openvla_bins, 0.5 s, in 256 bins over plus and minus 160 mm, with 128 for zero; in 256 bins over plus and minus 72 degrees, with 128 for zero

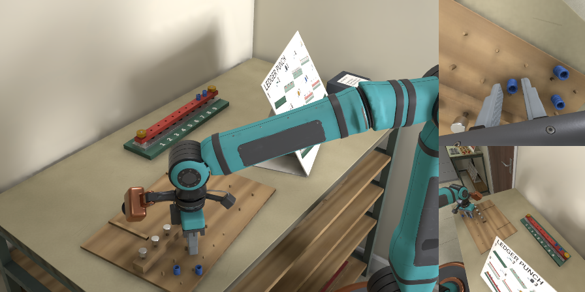R -63 226 1191, 0 83 55, 17 54 -82, 28. Base. Camera 878, 0 -83 -55

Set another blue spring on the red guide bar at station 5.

128 129 129 127 128 128 1 128 128 128
